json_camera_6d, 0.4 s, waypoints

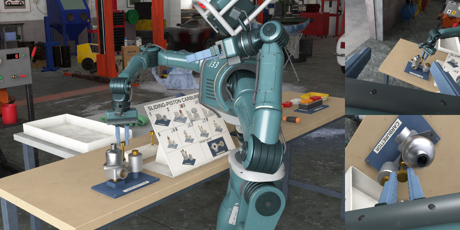R -183 98 1681, 2 97 24, -97 7 -22, 19. L 76 -157 1242, -85 20 49, 46 -16 87, 110. Base. Camera 659, -2 -97 -24
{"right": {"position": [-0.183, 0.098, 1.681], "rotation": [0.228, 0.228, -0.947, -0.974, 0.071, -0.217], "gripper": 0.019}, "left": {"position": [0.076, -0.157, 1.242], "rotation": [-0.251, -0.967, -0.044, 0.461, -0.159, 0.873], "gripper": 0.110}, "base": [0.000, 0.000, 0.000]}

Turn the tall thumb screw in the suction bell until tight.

{"right": {"position": [-0.182, 0.098, 1.682], "rotation": [-0.592, 0.200, -0.781, -0.806, -0.125, 0.579], "gripper": 0.000}, "left": {"position": [0.077, -0.157, 1.243], "rotation": [-0.251, -0.967, -0.044, 0.461, -0.159, 0.873], "gripper": 0.110}, "base": [0.000, 0.000, 0.000]}
